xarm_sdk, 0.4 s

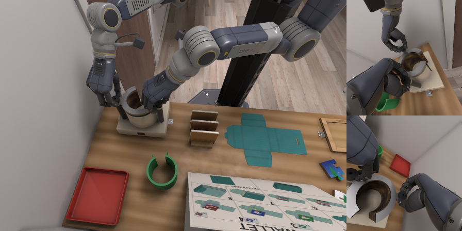R 614 -124 170, -1 -1 -100, 86 51 -1, 19, tips 17 31 124, 24 65 125, 6 64 125, -10 41 60, -21 40 55. L 519 -12 170, -1 0 -100, -82 57 0, 20, tips 15 -30 124, 21 -65 125, 4 -65 125, -13 -61 121, -28 -63 109. Base. Camera 704 263 640, -33 -37 -86, -72 69 -2
right.set_servo_cartesian([614.2, -123.7, 169.8, -179.3, 0.3, 120.3])
right.set_gripper_position(170)
right.move_thumb(16.8, 30.5, 123.6)
right.move_index(23.9, 65.0, 124.7)
right.move_middle(5.6, 64.3, 124.6)
right.move_ring(-10.0, 40.5, 60.3)
right.move_little(-21.3, 39.8, 54.5)
left.set_servo_cartesian([519.2, -11.8, 170.0, 179.8, -0.3, -124.5])
left.set_gripper_position(177)
left.move_thumb(15.0, -30.1, 123.6)
left.move_index(20.9, -65.3, 125.1)
left.move_middle(4.0, -65.0, 124.6)
left.move_ring(-12.6, -61.4, 121.2)
left.move_little(-27.8, -63.0, 109.0)
base.move(0.0, 0.0, 0.0)

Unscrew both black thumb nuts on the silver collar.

right.set_servo_cartesian([615.1, -124.1, 170.1, -179.8, -0.3, 142.0])
right.set_gripper_position(54)
right.move_thumb(13.8, 33.7, 123.0)
right.move_index(23.6, 63.9, 125.1)
right.move_middle(6.3, 61.6, 123.9)
right.move_ring(-10.0, 41.7, 56.4)
right.move_little(-21.5, 41.0, 51.2)
left.set_servo_cartesian([520.9, -12.4, 169.8, 179.9, 0.1, -103.8])
left.set_gripper_position(59)
left.move_thumb(16.2, -34.6, 122.7)
left.move_index(20.5, -61.3, 124.4)
left.move_middle(4.2, -64.0, 123.9)
left.move_ring(-12.6, -61.2, 121.2)
left.move_little(-27.7, -62.9, 109.0)
base.move(0.1, -0.2, 0.0)
